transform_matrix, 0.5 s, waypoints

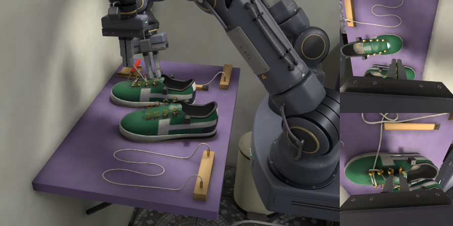R 493 -143 95, -23 22 -95, -97 -7 22, 13. L 524 9 203, -5 11 -99, 100 -2 -5, 2. Base. Camera 210 913 645, 18 -82 -54, -98 -22 0
right matrix: 0.017 -0.973 -0.230 0.493 -0.974 -0.068 0.216 -0.143 -0.226 0.220 -0.949 0.095; gripper: 0.013
left matrix: 0.027 0.998 -0.052 0.524 0.994 -0.021 0.106 0.009 0.105 -0.055 -0.993 0.203; gripper: 0.002
base: 0.000 0.000 0.000

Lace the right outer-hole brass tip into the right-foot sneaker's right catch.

right matrix: 0.015 -0.974 -0.228 0.493 -0.975 -0.065 0.213 -0.144 -0.222 0.219 -0.950 0.095
left matrix: 0.022 1.000 0.000 0.530 0.986 -0.021 0.163 0.027 0.163 -0.003 -0.987 0.237; gripper: 0.000
